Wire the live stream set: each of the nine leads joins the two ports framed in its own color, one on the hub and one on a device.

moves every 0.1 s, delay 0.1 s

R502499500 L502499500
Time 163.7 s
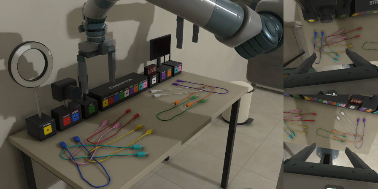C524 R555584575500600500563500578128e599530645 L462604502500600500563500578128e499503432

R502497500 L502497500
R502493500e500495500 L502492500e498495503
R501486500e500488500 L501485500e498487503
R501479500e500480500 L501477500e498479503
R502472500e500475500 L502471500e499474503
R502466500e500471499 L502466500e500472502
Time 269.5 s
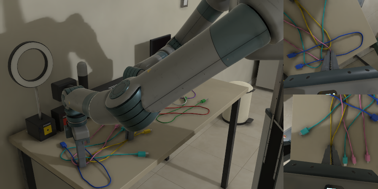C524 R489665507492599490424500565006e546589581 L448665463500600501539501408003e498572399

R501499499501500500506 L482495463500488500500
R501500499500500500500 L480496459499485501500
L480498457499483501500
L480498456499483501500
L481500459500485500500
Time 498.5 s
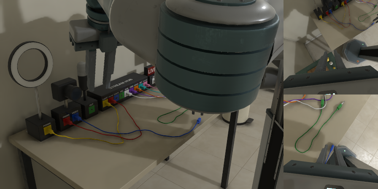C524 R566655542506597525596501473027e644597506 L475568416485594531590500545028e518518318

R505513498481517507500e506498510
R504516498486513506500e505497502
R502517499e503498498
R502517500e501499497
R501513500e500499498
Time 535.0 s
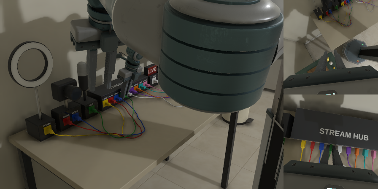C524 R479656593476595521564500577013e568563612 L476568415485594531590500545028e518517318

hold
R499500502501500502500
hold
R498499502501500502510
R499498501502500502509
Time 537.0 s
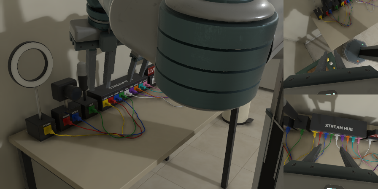C524 R494625581472593523564500576080e575546622 L475568416485594531590500545028e518517318

R502497499
hold
hold
hold
hold
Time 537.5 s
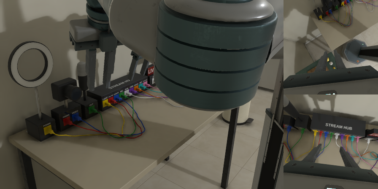C524 R496624580473594523564500577080e575546622 L475568416485594531590500545028e518517318

hold
hold
hold
hold
hold
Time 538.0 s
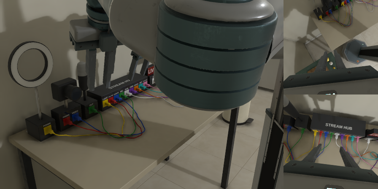C524 R496624580473594523564500577080e575546622 L475568416485594531590500545028e518517318

done
